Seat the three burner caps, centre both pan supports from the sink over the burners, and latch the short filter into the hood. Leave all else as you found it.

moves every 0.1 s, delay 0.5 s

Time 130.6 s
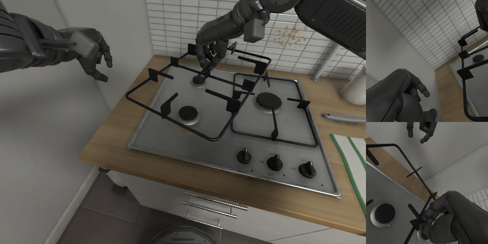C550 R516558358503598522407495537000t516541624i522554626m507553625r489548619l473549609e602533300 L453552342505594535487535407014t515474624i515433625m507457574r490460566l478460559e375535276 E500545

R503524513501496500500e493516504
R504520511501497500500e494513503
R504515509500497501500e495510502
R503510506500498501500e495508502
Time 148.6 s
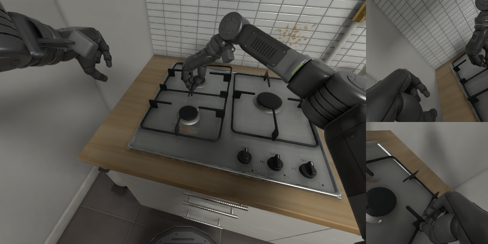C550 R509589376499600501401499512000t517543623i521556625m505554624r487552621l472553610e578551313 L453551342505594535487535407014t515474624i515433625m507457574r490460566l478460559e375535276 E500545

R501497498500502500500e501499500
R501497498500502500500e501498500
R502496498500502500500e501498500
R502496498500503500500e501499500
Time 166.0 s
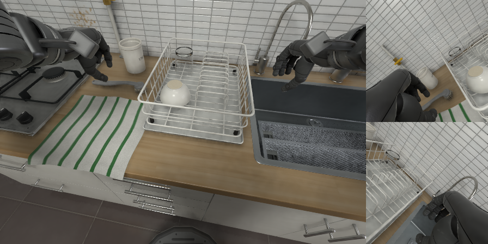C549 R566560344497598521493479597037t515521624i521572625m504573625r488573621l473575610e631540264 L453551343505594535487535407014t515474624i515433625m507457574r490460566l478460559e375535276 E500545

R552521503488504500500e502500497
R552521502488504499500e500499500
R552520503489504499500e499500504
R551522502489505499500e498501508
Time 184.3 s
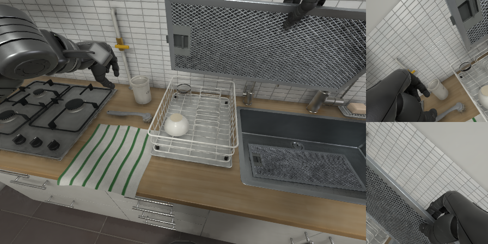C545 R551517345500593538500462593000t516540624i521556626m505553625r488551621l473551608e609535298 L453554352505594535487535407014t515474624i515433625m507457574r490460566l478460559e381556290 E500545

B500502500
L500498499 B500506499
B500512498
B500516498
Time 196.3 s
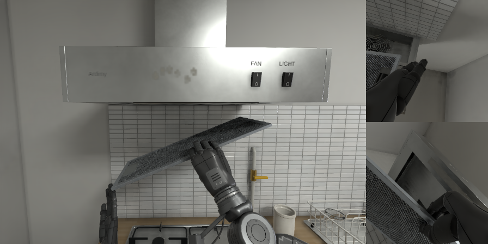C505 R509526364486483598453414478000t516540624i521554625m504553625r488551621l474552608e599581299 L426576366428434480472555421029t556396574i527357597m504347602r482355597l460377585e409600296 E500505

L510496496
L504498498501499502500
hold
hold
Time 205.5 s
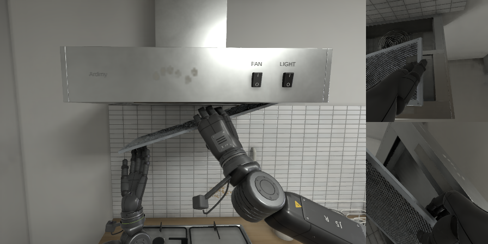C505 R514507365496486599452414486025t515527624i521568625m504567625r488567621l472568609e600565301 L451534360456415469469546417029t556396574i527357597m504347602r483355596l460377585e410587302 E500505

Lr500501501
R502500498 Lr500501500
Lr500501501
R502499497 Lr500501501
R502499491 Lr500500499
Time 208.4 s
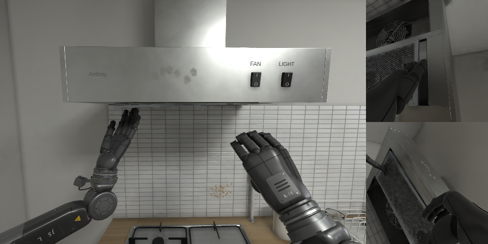C505 R533520340496486599452414486025t515527624i521567625m504567625r488567621l472569609e621572281 L444501360481406470456535417029t556396574i527357597m500346602r482355597l460377585e394568296 E500505

L495498499m503502501
L493498498r500501501
L494498498m501500500
L496499498
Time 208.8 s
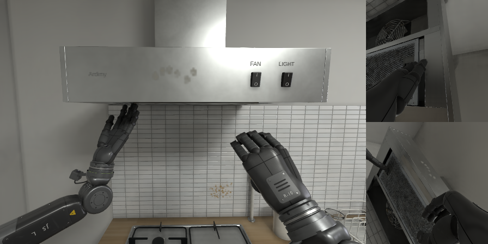C505 R533520340496486599452414486025t515527624i521567625m504567625r488567621l472569609e621572281 L444497360484406471455533417030t556396574i527357597m501345600r483355598l460377585e393566295 E500505

Lr500501501
Lr500502501
hold
Lr500501501
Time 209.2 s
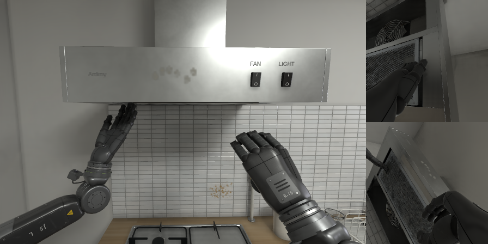C505 R533520341496486599452414486025t515527624i521567625m504567625r488567621l472569609e621572281 L442497360484406471455533417029t556396574i527357597m504347602r483355597l460377585e392566295 E500505

Lr500502503
Lr500502503
Lr500501502
L500498498r499500500
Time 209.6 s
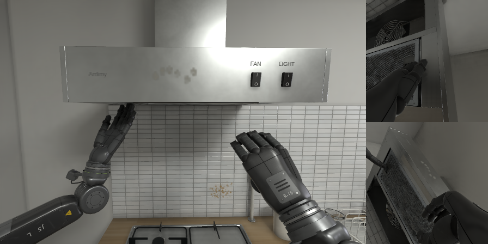C505 R533520341496486599452414486025t515527624i521567625m504567625r488567621l472569609e621572281 L441497360484406471455533417029t556396574i527357597m504347602r483356598l460377585e391566294 E500505

L500498497
hold
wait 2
L499498498r500501500
L498498498r500501500
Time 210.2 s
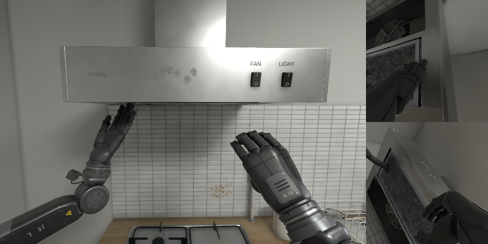C505 R533520340496486599452414486025t515527624i521567625m504567625r488567621l472569609e621572281 L441497360484406471455533417029t556396574i527357597m504347602r482356598l460377585e391566294 E500505

L497497498r499500500
L497498498r500499500
L497498498
Lr501501502
hold
L500499499r501502502
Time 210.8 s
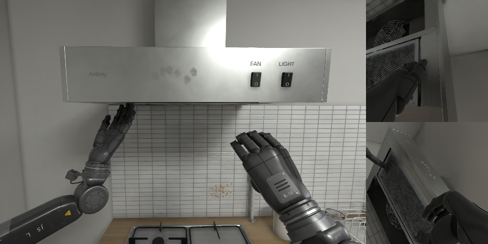C505 R533520340496486599452414486025t515527624i521567625m504567625r488567621l472569609e621572281 L441497359484406471455533417029t556396574i527357597m504347602r482355597l460377585e391566294 E500505

Lr501502502
hold
hold
L499498498
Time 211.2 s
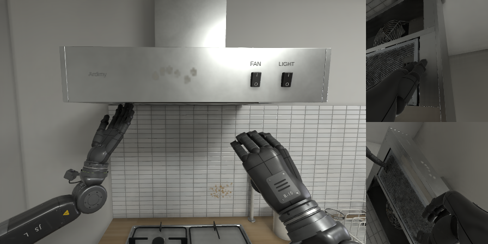C505 R533520340496486599452414486025t515527624i521567625m504567625r488567621l472569609e621572281 L440497359484406471455533417029t556396574i527357597m504346602r482354596l460377585e390566294 E500505

L498498498
L497498498
L497498498
hold
L499499498
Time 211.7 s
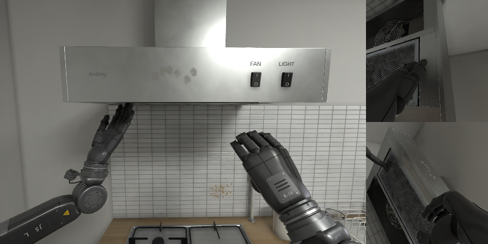C505 R533520341496486599452414486025t515527624i521567625m504567625r488567621l472569609e621572281 L440497359484406471455533417029t556396574i527357597m504346602r482355598l460377585e390566294 E500505

L500502499
L500505499
L501507499
L501507498r500500499
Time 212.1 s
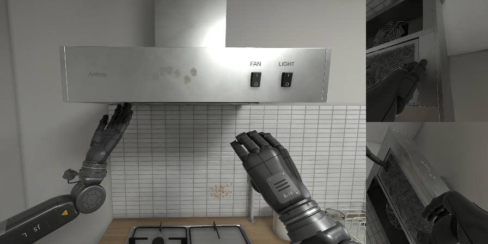C505 R533520340496486599452414486025t515527624i521567625m504567625r488567621l472569609e621572281 L439497359484406471455533417029t556396574i527357597m504346602r483355598l460377585e390566293 E500505

L501504498
L500501499
hold
Lr500499500
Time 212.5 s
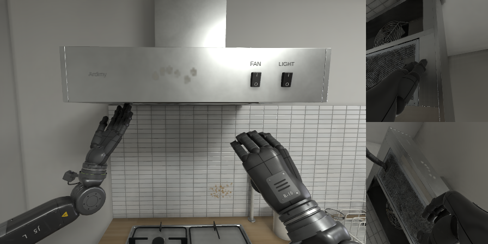C505 R533520341496486599452414486025t515527624i521567625m504567625r488567621l472569609e621572281 L439498360484406471455533417029t556396574i527357597m504346602r483356598l460377585e390566293 E500505

hold
hold
L500506496
L500514494
L499522491e494507494
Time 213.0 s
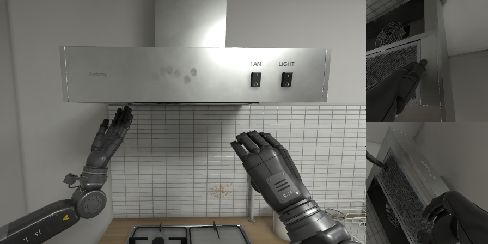C505 R533520341496486599452414486025t515527624i521567625m504567625r488567621l472569609e621572281 L439500359484406471455534417029t556396574i527357597m504346602r483356597l460377585e390567293 E500505

L497526486
L491529476
L486529467
L482527461
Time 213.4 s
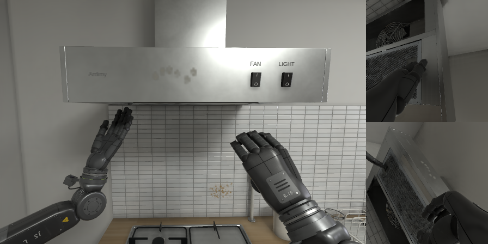C505 R533520341496486599452414486025t515527624i521567625m504567625r488567621l472569609e621572281 L439502359484406471455533417029t556396574i527357597m504346602r483355597l460377585e390568293 E500505

L482525461
L483522464
L486519470e484501475
L490514477e488498481
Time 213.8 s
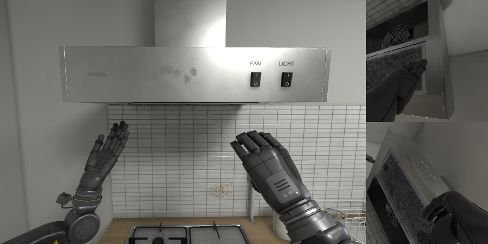C505 R533520341496486599452414486025t515527624i521567625m504567625r488567621l472569609e621572281 L437513352484406471455533417029t556396574i527357597m504346602r483355597l460377585e386572288 E500505

R501499499 L493510483
L497505491
L500501496
hold
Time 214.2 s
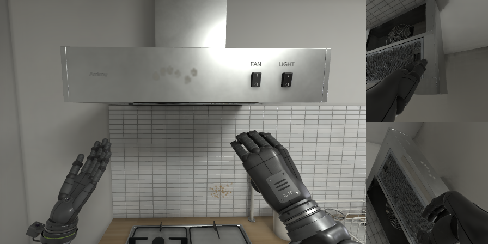C505 R533520341496486599452414486025t515527624i521567625m504567625r488567621l472569609e621572281 L430523338484406471455533417029t556396574i527357597m504346602r483355597l460377585e376576276 E500505

hold
L500499499
hold
hold
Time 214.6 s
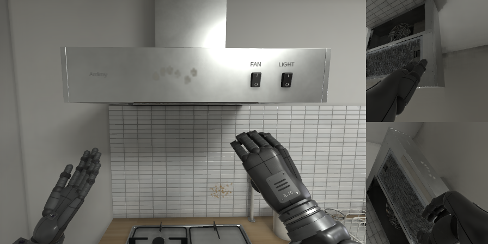C505 R533520341496486599452414486025t515527624i521567625m504567625r488567621l472569609e621572281 L427527332484406471455533417029t556396574i527357597m504346602r483355597l460377585e373575270 E500505

hold
hold
hold
hold
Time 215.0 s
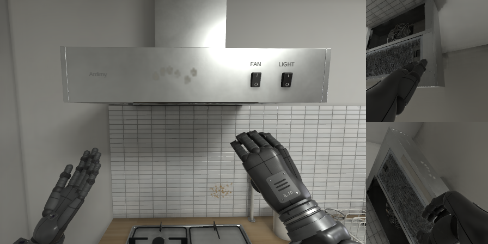C505 R533520341496486599452414486025t515527624i521567625m504567625r488567621l472569609e621572281 L427528332484406471455534417029t556396574i527357597m504346602r483355597l460377585e373575270 E500505

hold
hold
hold
hold
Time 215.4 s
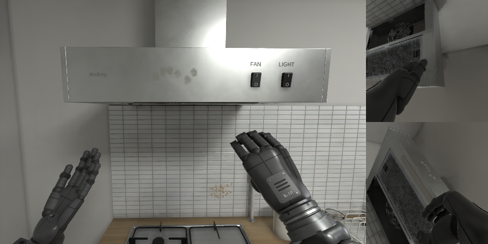C505 R533520341496486599452414486025t515527624i521567625m504567625r488567621l472569609e621572281 L427528332484406471455534417029t556396574i527357597m504346602r483355597l460377585e373575270 E500505

done
